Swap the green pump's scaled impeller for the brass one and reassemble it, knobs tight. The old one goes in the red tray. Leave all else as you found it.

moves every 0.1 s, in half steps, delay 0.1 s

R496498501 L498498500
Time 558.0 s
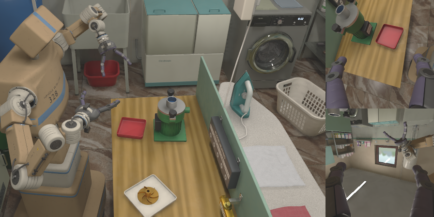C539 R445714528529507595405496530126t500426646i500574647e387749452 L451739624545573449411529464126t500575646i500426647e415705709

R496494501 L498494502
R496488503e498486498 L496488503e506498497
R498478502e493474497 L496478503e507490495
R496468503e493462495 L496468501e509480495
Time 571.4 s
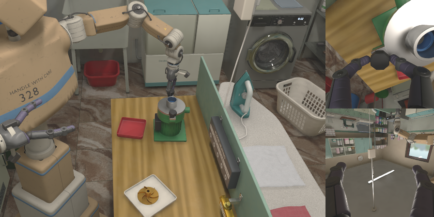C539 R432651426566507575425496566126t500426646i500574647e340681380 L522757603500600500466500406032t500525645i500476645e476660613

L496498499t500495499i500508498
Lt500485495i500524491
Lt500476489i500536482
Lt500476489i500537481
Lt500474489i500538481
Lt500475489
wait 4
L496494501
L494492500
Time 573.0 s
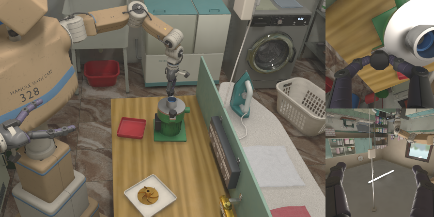C539 R432651426566507575425496566126t500426646i500574647e340681380 L522758603500600500466500406028t500522645i500478646e475660614

L496492501500408500500
L496492501500386500500
L494492500500384500500
L496492499500382500500
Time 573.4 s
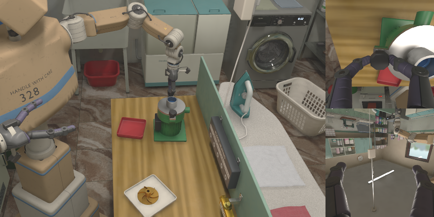C539 R432651426566507575425496566126t500426646i500574647e340681380 L522757603500600500527500404028t500523645i500478646e475662614

L496492499500382500500
L496492499500386500500
L496492499500386500500
L496492499500386500500
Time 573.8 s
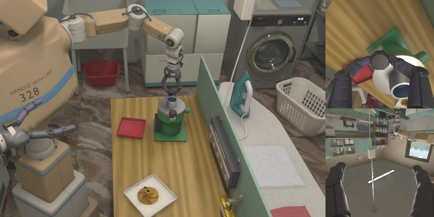C539 R432651426566507575425496566126t500426646i500574647e340681380 L522757603500600500590500456028t500523645i500478646e474664615

L496492499500384500500
L496492499500386500500
L496492499500384500500e501500496
L496492499502384501500
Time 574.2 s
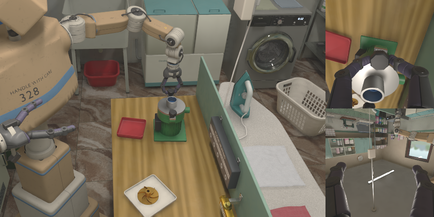C539 R432651426566507575425496566126t500426646i500574647e340681380 L522757603500600499593500536028t500523645i500478646e474666615

L496492499502384501500
L496492499500384500500
L496490499501384498500
L496490499500384500500
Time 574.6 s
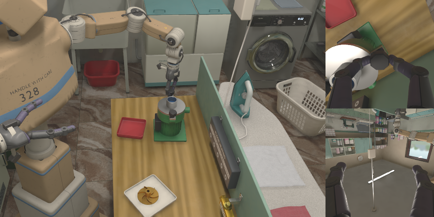C539 R432651426566507575425496566126t500426646i500574647e340681380 L522757603500600500535500594028t500522645i500478646e474667615

L496492499500386500500
L496490499500386500500e501496496
L496490499500384500500e501494496
L498490499500384500500e502494494
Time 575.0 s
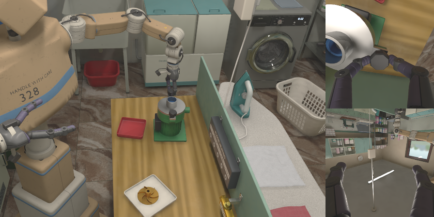C539 R432651426566507575425496566126t500426646i500574647e340681380 L522757603500600500455500589028t500522645i500478646e474668616

L498490499500384500500e502498494
L496490499500384500500e501500496
L496490499500386500500e505498495
L498490501502386501500e502498492
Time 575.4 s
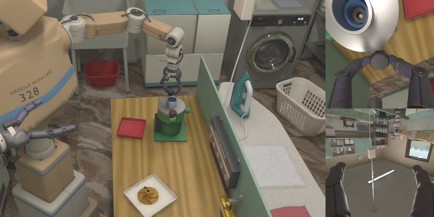C539 R432651426566507575425496566126t500426646i500574647e340681380 L522757603500600500404500526028t500522645i500478646e474668616

L496490501502390501500t500481493i500530487e504496493
L496490501500424500500t500493498i500511497e501496496
L496490501500458500500t500501500i500499500e504498495
L496492501500482500500t500503500i500497500
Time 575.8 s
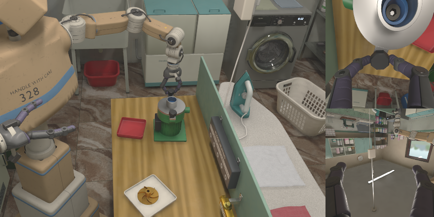C539 R432651426566507575425496566126t500426646i500574647e340681380 L522757603500600500408500462030t500524646i500477647e474668615

Lt500504499i500495499
L496496499
Li500497500
Lt500501501
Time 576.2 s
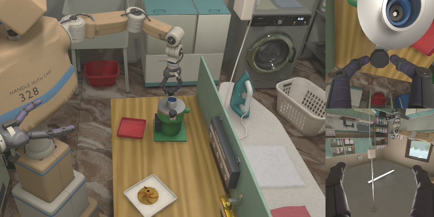C539 R432651426566507575425496566126t500426646i500574647e340681380 L522756603500600500409500458039t500528645i500473646e474668615

Lt500501501
L496496499500524500500
L496496499500568500500t500501500i500499500
L498496499500604500500
L498498501500616500500
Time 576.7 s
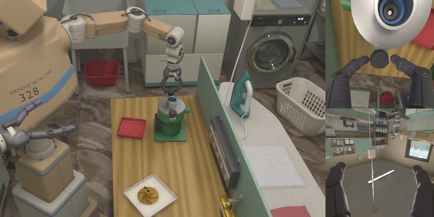C539 R432651426566507575425496566126t500426646i500574647e340681380 L522756603500600500403500478041t500529646i500472646e474667615

L498498501500616500500
L496496501500614500500
L496496499500616500500e502486494
L496496499498616499500
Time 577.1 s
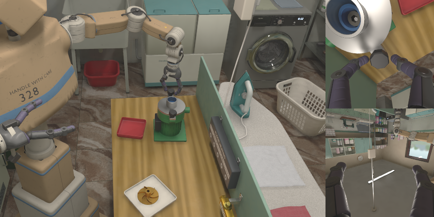C539 R432651426566507575425496566126t500426646i500574647e340681380 L522756603500600500418500557042t500530646i500471646e474666615

L498496499500616500500
L498498501500614500500
L498498499500614500500
L496496499500616500500
